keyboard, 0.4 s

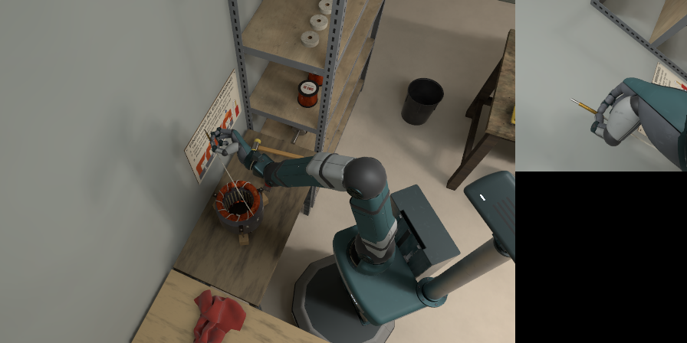R -219 1054 672, -99 -15 -3, -5 8 100, 0, tips 18 36 106, 19 52 107, 7 45 63. Base. Camera 2517, -5 88 47, 100 6 0

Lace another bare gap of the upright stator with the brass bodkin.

> a24 r121 w8 q1
